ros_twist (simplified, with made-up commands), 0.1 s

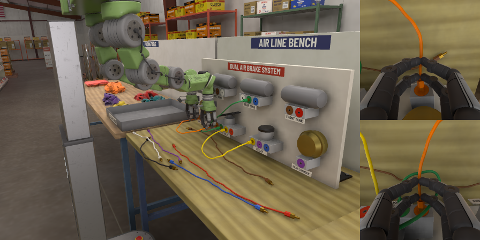R 574 40 891, 0 0 -100, 1 100 0, 0, tips 19 -9 145, 18 6 144, -18 8 145, -18 -9 145. L 575 225 892, 0 0 -100, 12 99 0, 0, tips 19 7 145, 18 -5 144, -18 -7 146, -18 9 146. Base. Camera -193 -1197 1360, 42 86 -28, 89 -44 -4

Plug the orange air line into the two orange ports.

right_twist: {linear: {x: -0.004, y: 0.000, z: 0.003}, angular: {x: 0.00, y: 0.00, z: 0.00}}
right_gripper: {position: 0.000}
right_thumb: {thumb_x: 0.000, thumb_y: 0.000, thumb_z: 0.000}
right_index: {index_x: 0.000, index_y: 0.000, index_z: 0.000}
right_middle: {middle_x: 0.000, middle_y: 0.000, middle_z: 0.000}
right_ring: {ring_x: 0.000, ring_y: 0.000, ring_z: 0.000}
left_twist: {linear: {x: -0.004, y: 0.000, z: 0.003}, angular: {x: 0.00, y: 0.00, z: 0.00}}
left_gripper: {position: 0.000}
left_thumb: {thumb_x: 0.000, thumb_y: 0.000, thumb_z: 0.000}
left_index: {index_x: 0.000, index_y: 0.000, index_z: 0.000}
left_middle: {middle_x: 0.000, middle_y: 0.000, middle_z: 0.000}
left_ring: {ring_x: 0.000, ring_y: 0.000, ring_z: 0.000}
cmd_vel: {linear: {x: 0.000, y: 0.000}, angular: {z: 0.00}}
